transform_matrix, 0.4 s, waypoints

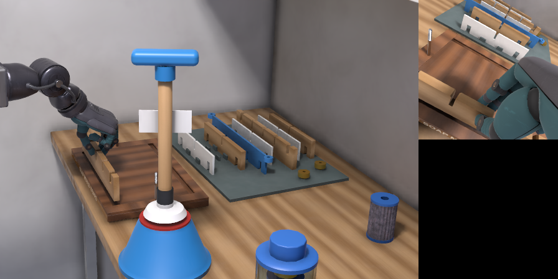R 639 241 83, -3 23 -97, 100 6 -2, 7, tips 15 36 122, 23 57 122, 6 58 123, -8 28 65, -17 32 57. Base. Camera 407 -1199 683, 30 88 -37, 95 -32 2
matrix: -0.056 0.998 -0.033 0.639 0.971 0.062 0.231 0.241 0.233 -0.019 -0.972 0.083; gripper: 0.007; thumb: 0.015 0.036 0.122; index: 0.023 0.057 0.122; middle: 0.006 0.058 0.123; ring: -0.008 0.028 0.065; little: -0.017 0.032 0.057
base: 0.000 0.000 0.000

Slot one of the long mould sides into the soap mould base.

matrix: -0.056 0.998 -0.032 0.638 0.971 0.062 0.230 0.241 0.232 -0.018 -0.973 0.080; gripper: 0.000; thumb: 0.018 0.059 0.111; index: 0.022 0.048 0.119; middle: 0.005 0.045 0.117; ring: -0.008 0.028 0.063; little: -0.016 0.032 0.057
